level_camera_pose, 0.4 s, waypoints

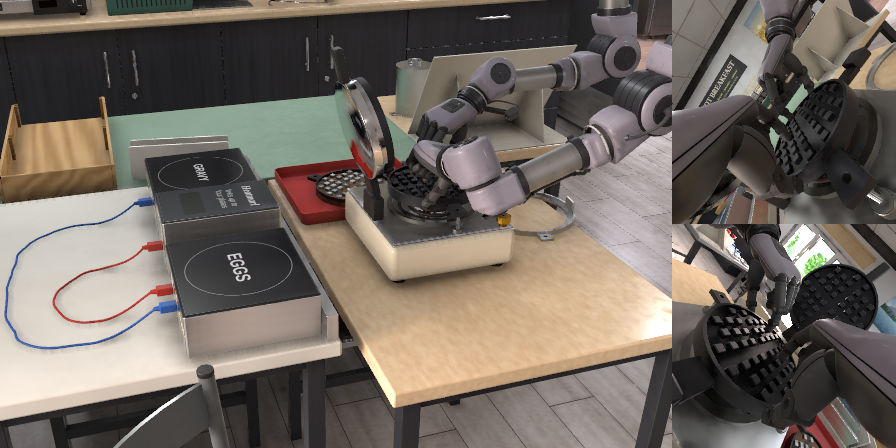R 197 593 1450, -35 93 -10, -67 -32 -67, 45, tips 14 3 124, 24 82 126, 5 43 75, -11 40 66, -27 37 60. L 168 594 1332, -33 85 41, 4 44 -90, 34, tips 13 -10 124, 23 -74 126, 5 -44 74, -11 -40 66, -27 -37 59. Base. Camera 747, 0 45 89, 100 0 0
R549648612465593490433468433045t500500500i500500500m500500500r500500500l500500500 L542648583467585541504544410034t500500500i500500500m500500500r500500500l500500500 B500500500

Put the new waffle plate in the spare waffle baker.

R548648611464593488432465436031t512539494m500501500r500499500l500499500 L543649585469585541504545411019t511463491i500500499r500500501
